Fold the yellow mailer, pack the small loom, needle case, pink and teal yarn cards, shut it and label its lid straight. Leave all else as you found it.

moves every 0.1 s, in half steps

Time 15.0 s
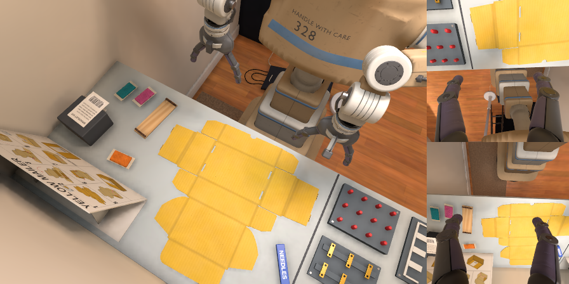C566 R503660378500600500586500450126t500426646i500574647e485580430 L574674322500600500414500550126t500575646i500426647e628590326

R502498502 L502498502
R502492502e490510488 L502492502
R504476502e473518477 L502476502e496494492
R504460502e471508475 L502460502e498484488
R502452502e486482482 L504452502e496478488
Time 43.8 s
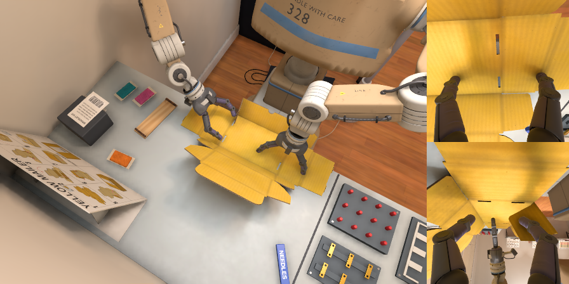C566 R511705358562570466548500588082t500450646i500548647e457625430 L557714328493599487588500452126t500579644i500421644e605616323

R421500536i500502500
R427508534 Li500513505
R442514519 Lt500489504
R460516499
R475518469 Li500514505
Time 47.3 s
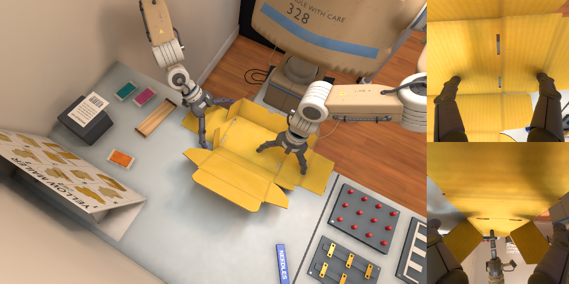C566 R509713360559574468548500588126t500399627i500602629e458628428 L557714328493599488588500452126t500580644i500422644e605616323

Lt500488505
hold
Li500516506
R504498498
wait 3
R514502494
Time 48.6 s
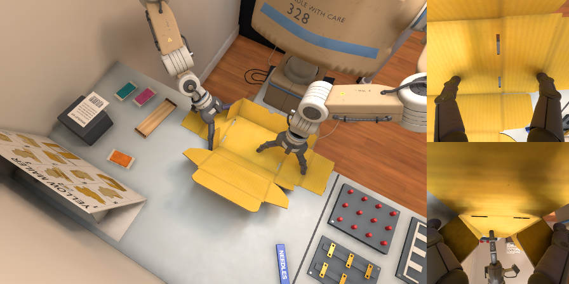C566 R517716355559574468548500588126t500399627i500602629e461631422 L557714328493599487588500452126t500579644i500422644e605616323

R512496496t500512510i500499500
R506488498498502498500i500501500
R502482500498502496500t500500499i500498502
R502476506498500496500t500498498i500490507
R498474506496500496500t500500499i500483511 Lt500488505
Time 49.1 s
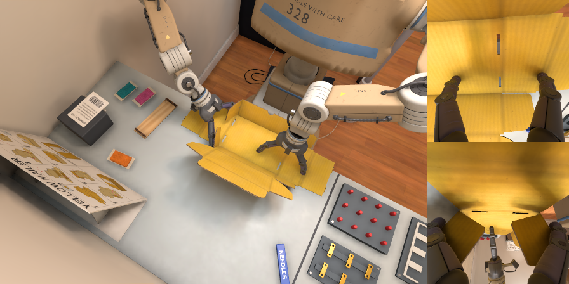C566 R517712356561572467548500588126t500404630i500595634e460630424 L557714328493599488588500452126t500580644i500423645e605616323

R498478504498500496500t500503502i500488507
R498482502498500496500t500506505
R502488500t500512508i500491503
R504490500498500498500t500511507i500491503
Ri500491504
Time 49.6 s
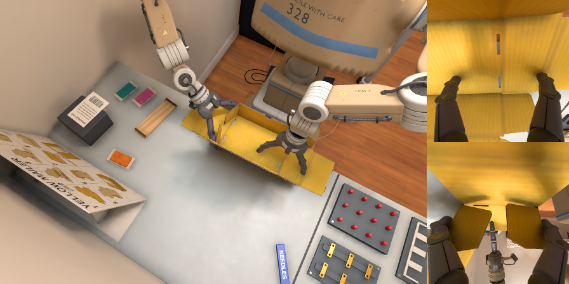C566 R516709356562570465549501587126t500414637i500583640e458630427 L557714328493599488588500452126t500579644i500422645e605616323

R506496502500500498500
Rt500504503i500494503
Rt500504503i500494503 Li500515505
Rt500505503i500494503
Rt500505503i500493503
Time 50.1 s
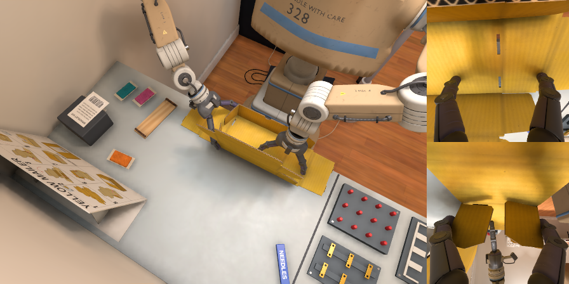C566 R516709356563569465549501587126t500417640i500580641e458630427 L557714328493599488588500452126t500579644i500422645e605616323

R504500500t500505503i500493504
Rt500505503i500493504
Rt500506503i500492504
Rt500506503i500490504
Rt500506503i500489504
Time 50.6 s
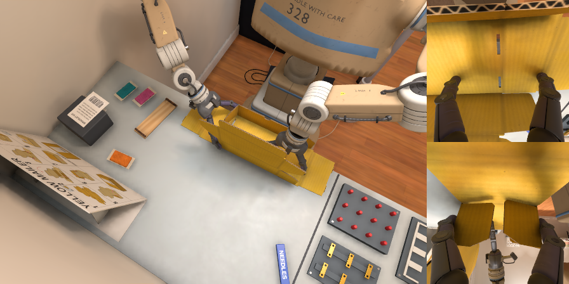C566 R516709356563569465548500588126t500420642i500578643e458630427 L557714328493599487588500452126t500579644i500422645e605616323

L508512502t500495501i500508502
Ri500491504 L516496500502504504500t500500498i500503499
Rt500510505i500484507 L526476495504506508500t500501497i500501498
Rt500510505i500484507 L536456491506506512500t500503497i500496497
L542448489508510514500t500507496i500489495
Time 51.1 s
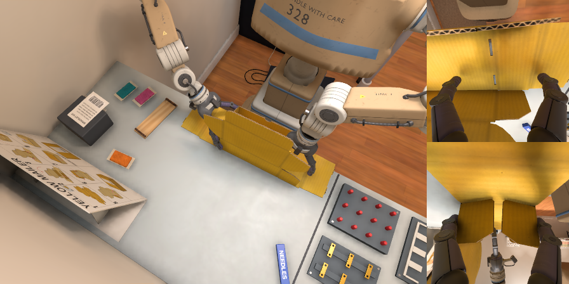C566 R516709356563569465548500588126t500423644i500576645e458630427 L562709327487599491585507449126t500581641i500423642e613613319

L552454485508520518500t500507497i500490496
Ri500487505 L562462479508534520500i500492497e625478467
Rt500509504 L573468476506550522500t500503499
L577470474503564526500
L566478479499570530500
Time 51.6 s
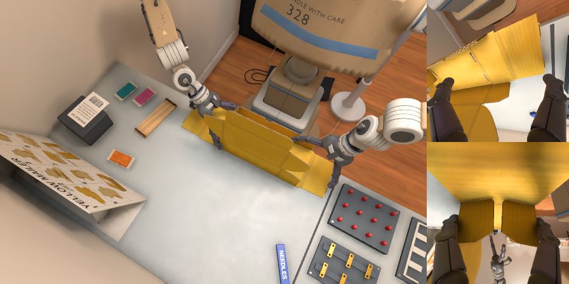C566 R516709356563569465548500587126t500422644i500576645e458630427 L578700321467594506555524420126t500588638i500413639e647609312

Rt500508503 L546488485497570532500
L524500493493572532500
L508510500487574536500e544526507
L498518506483574540500
L494524508479570540500
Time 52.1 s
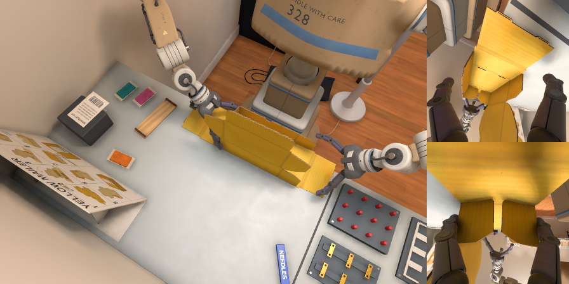C566 R517709356563569465548500587126t500422644i500576645e458630427 L582702321448582525487522403126t500588638i500413639e666615314

L492526508479560538500
L486524510483546534500
L476520517487530526500e490540496
L465516523490518516500
L459514525492512512500
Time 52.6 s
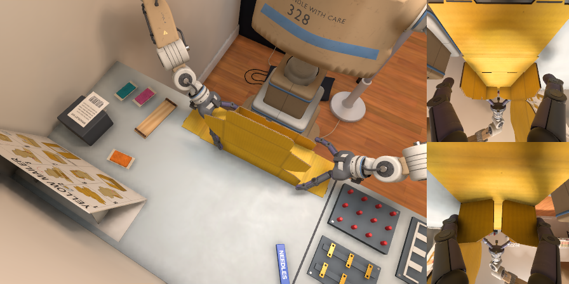C566 R517709356563569465548500587126t500422644i500576645e458630427 L575707325440572534454503411126t500588638i500413639e664624314

L463510523496508508500
L476504517
L492500508500500502500
Ri500485505 L500498504
Lt500499500
hold
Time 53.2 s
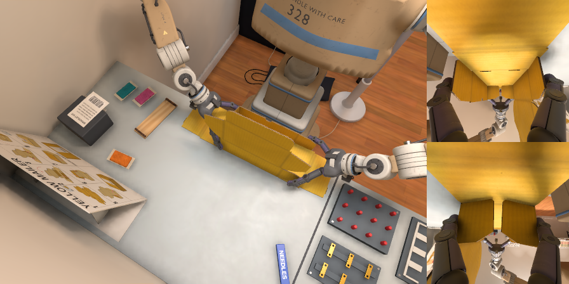C566 R517709356563569465548500588126t500422644i500576645e458630427 L571709327438571534452500412126t500588638i500413639e661627313

L502496500t500499501i500514508
Lt500501500
L504494498i500513506
L504494496t500498501i500501500
L506494496t500493504i500505502
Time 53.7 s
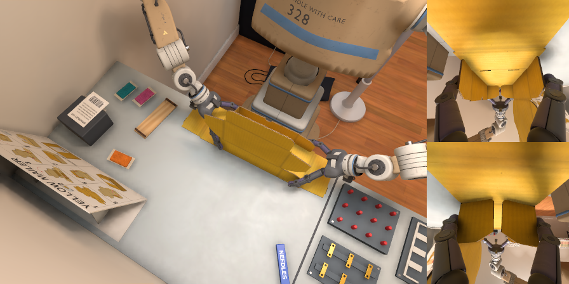C566 R517709356563569465548500588126t500422644i500576645e458630427 L572708326438571535452501412126t500587639i500425645e661626313

L506494496i500505502
L504494498t500490506i500511505
L502494498t500491505i500510504
Li500508503
Lt500495502i500507501
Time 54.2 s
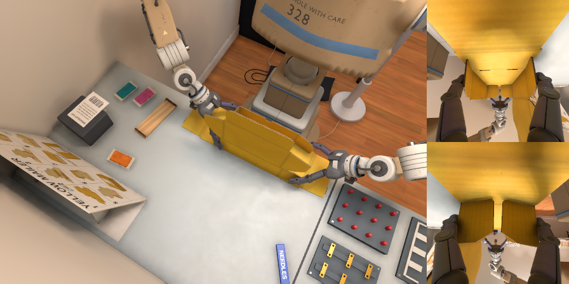C566 R517709356563569465548500587126t500422644i500576645e458630427 L572707325438571534452501412124t500575646i500434649e662626313

Lt500495502i500509501
L498498504t500494503i500512501
L496498504t500493503i500512501
L494496506t500492502i500512500
L492496506t500492502i500512500
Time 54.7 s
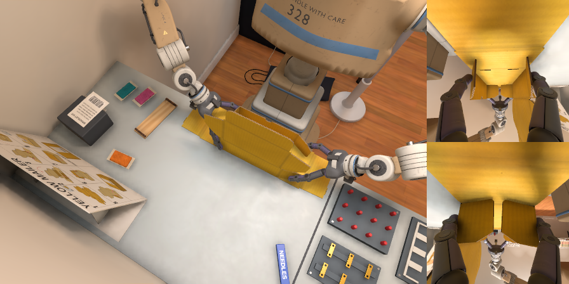C566 R517709356563569465549500587126t500422644i500576645e458630427 L571707326438571534452500412104t500567649i500446650e662626313

L490496508t500492501i500512500
L490496508t500489500i500513499
L490496508t500488500i500514499
L486498510t500488499i500514498
L482498512t500491498i500510498
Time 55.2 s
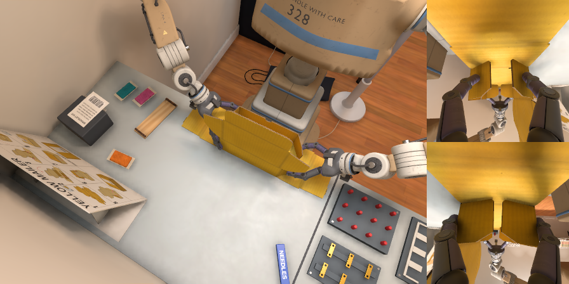C566 R516709356563569465549500587126t500422644i500576645e458630427 L569707327438571534452501412076t500553648i500459648e660626313

L478498514i500504498
L474496517t500493498i500505498
R502502504500498500500 L470496519t500492499i500507499
L467496523t500491499i500509499
L465498523t500490499i500511498
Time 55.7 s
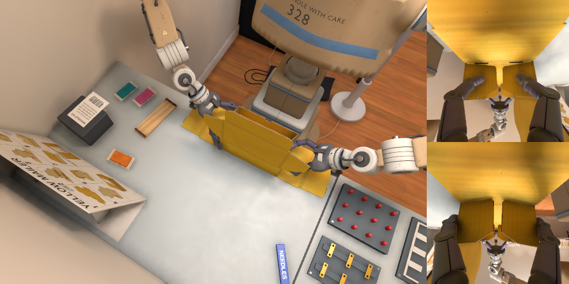C566 R516709356563569465548500587126t500422644i500575645e458630427 L562707331438571534452501412054t500540646i500469646e654627312

L461498525t500489499i500511498
L461498525t500489499i500508499
L465496523t500490499i500506499e462500499
L474498519t500495499i500501500
Lt500501500i500496501
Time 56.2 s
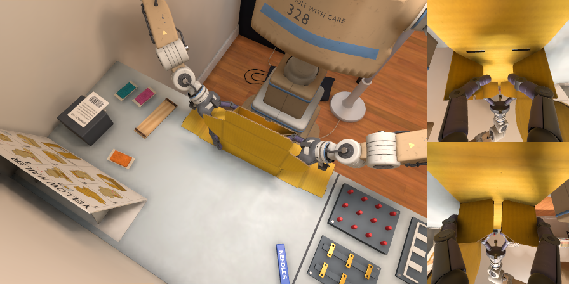C566 R516709356563569465548500588126t500422644i500575645e458630427 L554707336438571534452501412029t500526644i500480644e646628312

R504502502 L496498506t500504501i500492502
Lt500506502i500491502
Lt500505501i500491501
Lt500504501
Lt500503500i500493500
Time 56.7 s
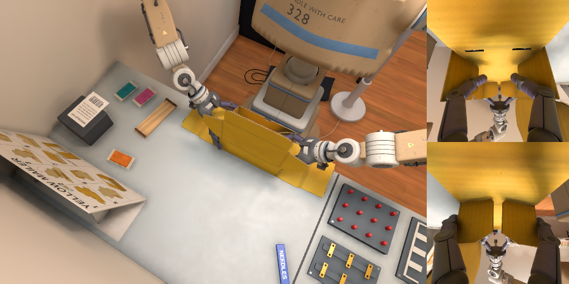C566 R516709356563569465548500588126t500421644i500576645e458630427 L553707336438570534452500412043t500532646i500472646e646628312

Lt500503500
hold
Lt500502500i500495501
Lt500502500
Rt500511504i500481506 L506498500t500495500i500506500
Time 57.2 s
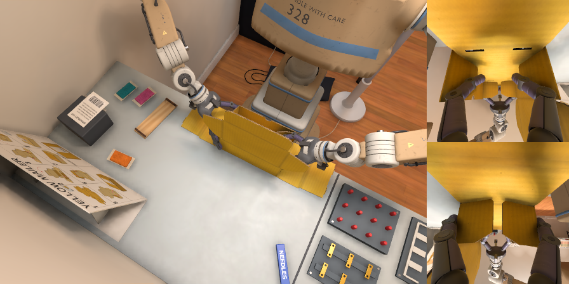C566 R516709356563569465548500588126t500421644i500576645e458630427 L553707336438570534452500412048t500534646i500469647e646628312

Rt500516506i500472508 L520496492t500489498i500516497
Rt500520507i500466508 L538494481t500483496i500523493
R502500502t500520506 L553494473t500486496i500519493
Ri500467507 L561492469t500497500i500502500
R502500502 L563492467t500507503i500487505
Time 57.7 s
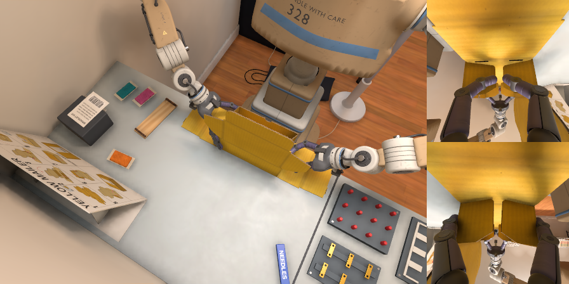C566 R516709356563569465548500588126t500423644i500574646e458630427 L565706330438571534452500412011t500518643i500489642e655627312

L563492471t500512504i500481506
L560494481502494494500t500509502
L538494493502492494500i500492501
hold
R500500502
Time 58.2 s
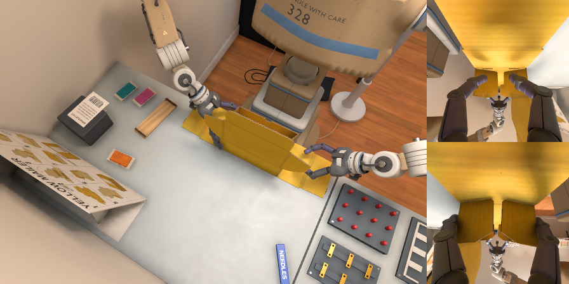C566 R516709356563569465548500588126t500423644i500574646e458630427 L574705326439572533455502411039t500528646i500472647e665625314

hold
R500498502
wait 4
L514496502502496498500
R498500504 L528496501504488494500
L550494507508470486500
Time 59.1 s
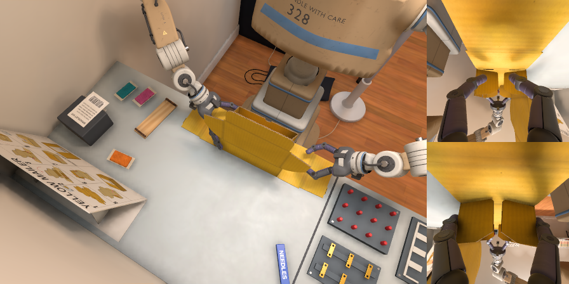C566 R516709356563569465548500588126t500423644i500574646e458629427 L577705326439573531458504409040t500528646i500472647e667624315

L566494517512454480500
L572492520513442478500
L570494518516436480500
L564502513516436484500
R500502502 L560512507516436488500
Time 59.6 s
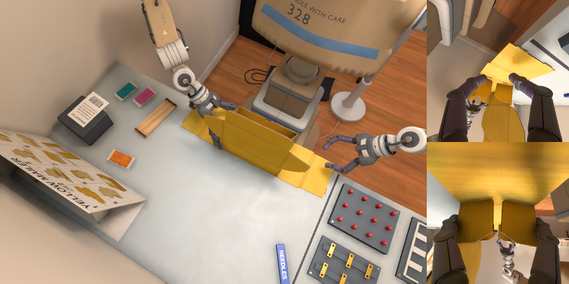C566 R516709356563569465548500588126t500423644i500574646e458630427 L594705329441580510509519402040t500528646i500472647e685624323

R500504502 L558524503516432492500
R500504504 L550532503514430496500
R500506504 L536536505510432500500
L522534509502438504500
R500508504 L512532512492448506500
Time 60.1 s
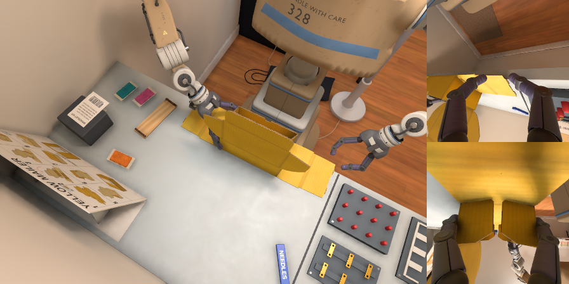C566 R516709356563569465548500588126t500423644i500574646e458630427 L605713329445582484562528427040t500528646i500472647e694629330

L506530512486458508500
Rt500519506i500466507 L500528510484464508500e486582512
L500526508484466510500e483608526
L502526508484468510500e477628545
L508522504484474506500e477614551
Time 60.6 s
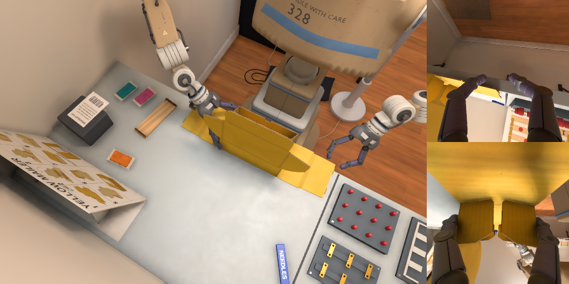C566 R516709356563569465548500588126t500423644i500574646e458630427 L606721331448575458581527448040t500528646i500472647e691651335

L506512502488484502500
hold
hold
L498496498498500502500
hold
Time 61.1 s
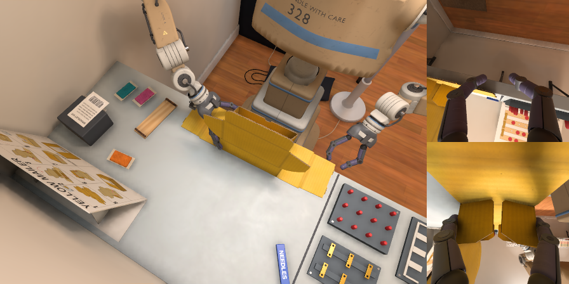C566 R516709356563569465548500588126t500423644i500574646e458630427 L607722331451572451584526453040t500528646i500472647e689660340

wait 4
L498498502
hold
hold
hold
L490500488496500498500
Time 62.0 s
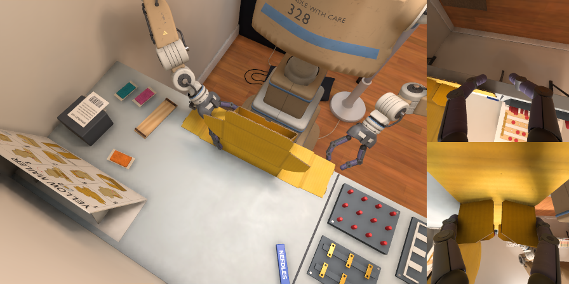C566 R516709356563569465548500588126t500423644i500574646e458630427 L607723330451572451584526453040t500528646i500472647e688660340

L481502476492498496500
L477504473490496496500
L483500476492498498500
L492484486498500500500
L498464492506500504500
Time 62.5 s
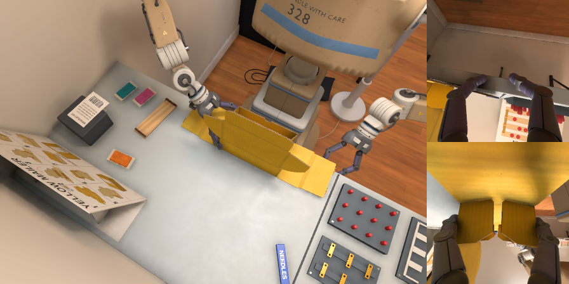C566 R516709356563569465548500588126t500423644i500574646e458630427 L603722324452570447585522453040t500528646i500472647e685662338

L498450496516502512500
L496448498522504519500
L494448498524514521500
L488448498520530522500
L480446492510548520500
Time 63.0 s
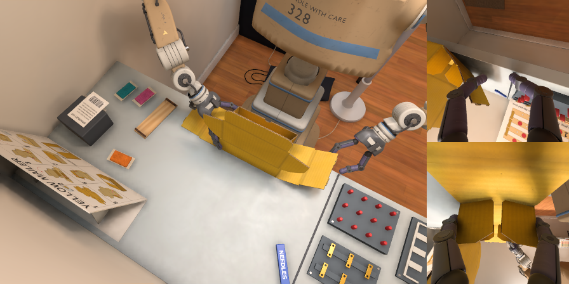C566 R516709356563569465549500587126t500422644i500574646e458630427 L600709323435568466573543446039t500529646i500473646e695638334

L474450497502558518500
L468450501504552518500
R500508504 L464450505514538518500
L458454511524526515500i500499501
L452460517528518509500
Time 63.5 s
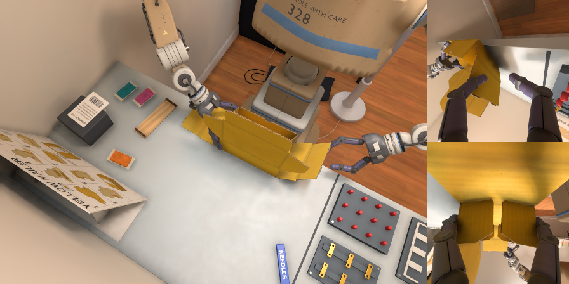C566 R516709356563569465549500587126t500422644i500574646e458630427 L591697325419558499543559431039t500529646i500473647e698630334

L448464519528510501500
L446468517528504491500e449494455
L444472515528500483500i500498500
L444476511527498477500
Rt500518506i500465507 L444478507521494470500
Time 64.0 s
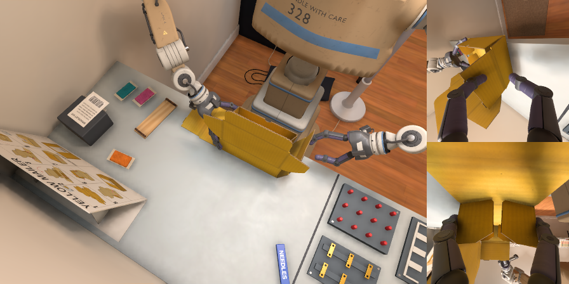C566 R516709356563569465549500587126t500422644i500574646e458630427 L577691329426566516549569447040t500529646i500472647e684629323

L446482503513492464500
L452486507505494468500i500499500
L460492513501496474500
L468498517498496480500
L468502519494496484500i500498500
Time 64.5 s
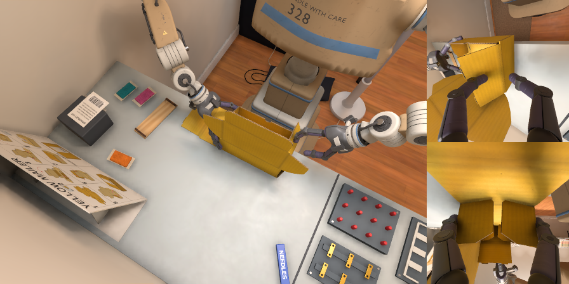C566 R516709356563569465549500587126t500422644i500574646e458630427 L567689331443581515567556452038t500529646i500474646e662622313

L470508519492496484500
L472516519490496482500i500495501
L478520514488496480500e416478494
L482522512488496478500i500494501
L488524510485496476500
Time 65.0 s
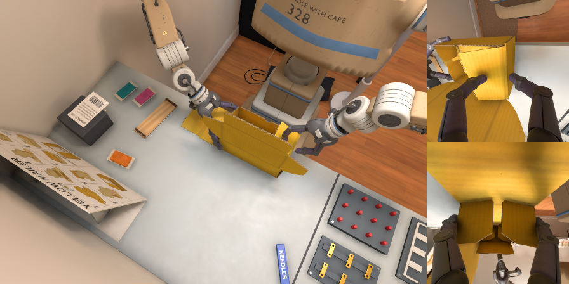C566 R516709356563569465549500587126t500422644i500574646e458630427 L562694334457590506577539450040t500529646i500472646e642618311

Rt500513505i500474507 L492524508488496478500i500496501
Rt500505502i500491503 L496514506492496486500i500497502
Rt500499500i500501500 Li500498502
Rt500498499i500503499
Rt500496498i500504498 L502500502i500500501
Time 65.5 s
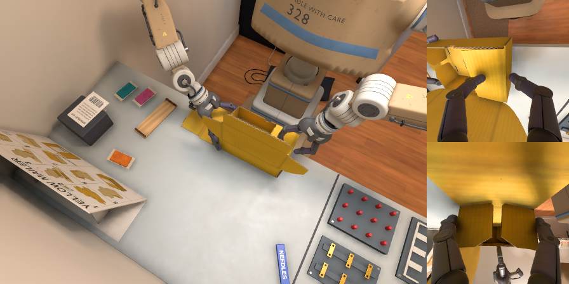C566 R516710356563569465548500588126t500419643i500577645e458630427 L561696334465594500581531450043t500529646i500469647e632616313

Rt500496497i500506496 Li500501500
Rt500498498
Rt500501500i500503499 Li500502500
hold
Ri500499500 Li500503500
L502502502500500498500
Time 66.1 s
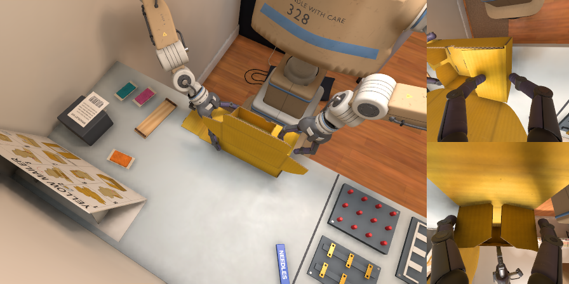C566 R516710356563569465548500588126t500418641i500582643e458630427 L561696334465594500581531450042t500529646i500470647e632616313

L500512504494500494500i500503499
L500524506490498488500
L500532504486496482500t500495499i500509498
L500546498482496478500t500490498i500516498
L496542494480496480500t500486496i500522494
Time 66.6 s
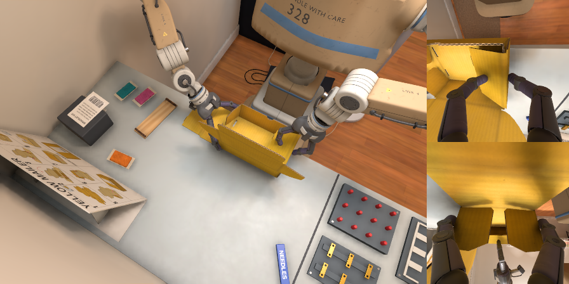C566 R516711356563569465548500588126t500418641i500582642e458631427 L560702334474596491584518449032t500525645i500476645e621616315

Rt500504502i500495502 L498534494482494484500t500493498i500512497
Rt500510505i500486506 L500530496484494488500t500491498i500511498e443504525
Rt500516506i500477508 L500528496484496490500t500490498e447502525
Ri500478507 L500516498490498494500t500489497i500507499
Rt500513505i500480506 Lt500491498i500508499
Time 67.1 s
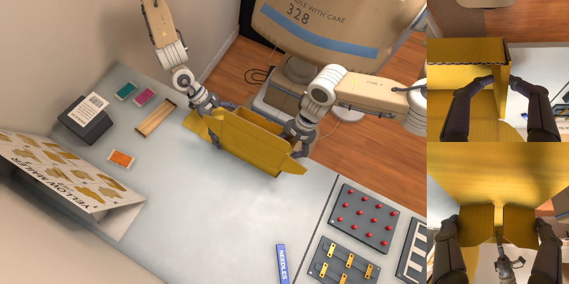C566 R516710356563569465548500588126t500423644i500576645e458630427 L560708332485596477587502451015t500518644i500487643e608617321

Rt500511505i500485506 L502506500t500494499i500503500
Rt500508504i500489505 L502506500500500500500t500497500i500500501
Rt500506503i500493504 Lt500495499i500502501
Rt500504502i500494502 L502504498502502502500t500486495i500515495
Ri500495502 L502502494502504504500t500485494i500519492
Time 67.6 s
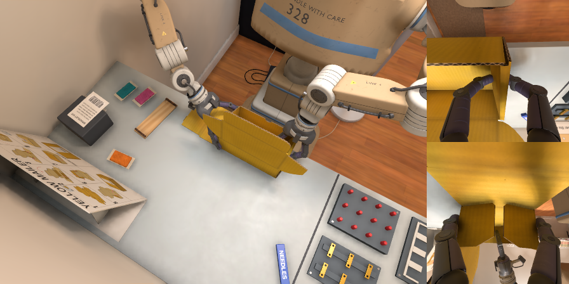C566 R515710356563569465548500587126t500423645i500577645e458630427 L560709332485596477587502451015t500517644i500486644e608617321

Rt500503502i500496502 L502502492502506506500t500483493i500521491
L504500492504508508500t500483493i500522490
Rt500504501i500497501 L504500496506506510500t500482493i500522490
Rt500504501 L504498496506504512500t500482492i500523489
Rt500503501 L504496500508504512500t500482492i500523489
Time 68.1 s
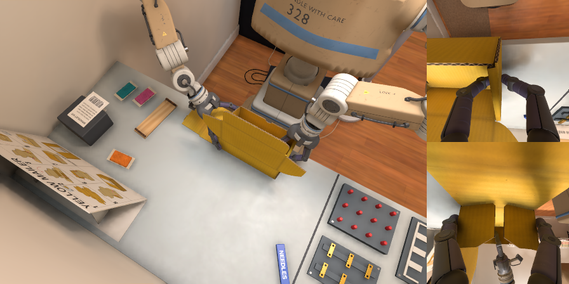C566 R516710356563569465549500587126t500422644i500578645e458630427 L560709330477596481584510447003t500512643i500492643e615618318

Ri500497501 L504494500508506514500t500483492i500521489
L506494500508506514500t500482492i500523488
L506494500506504512500t500481491i500525486
Lt500487495i500519491
Lt500493498i500513495
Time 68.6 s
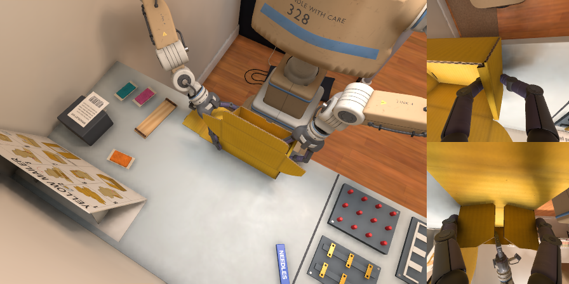C566 R516710356563569465549500587126t500422644i500578644e458630427 L561709330469594487581519445004t500511643i500490644e625620314

L500496502i500513494
Lt500489495i500517491
R502498502t500504502i500495502 Lt500485493i500522488
R490494510500500502500t500511504i500484505 Lt500484492i500523487
R474488521500502502500t500520506i500471508 Lt500481491i500526485
R463484527500504502500t500526507i500460508 Lt500484493i500525486
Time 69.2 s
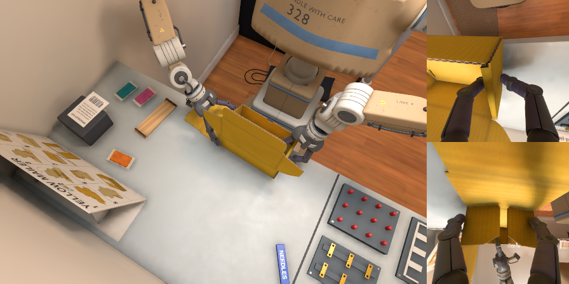C566 R512709359562570464549500587109t500435649i500561650e457629430 L561708330469594487581519445003t500510644i500490645e625620314

R463482525502504502500t500520504i500467505 Lt500490496i500516492
R474486519t500517501i500475500 L504498502t500491497
R488492512500502500500t500512499i500485498 L504498502t500492497i500514494
Rt500484494i500525494 Lt500494498i500511495
Rt500491495i500518495
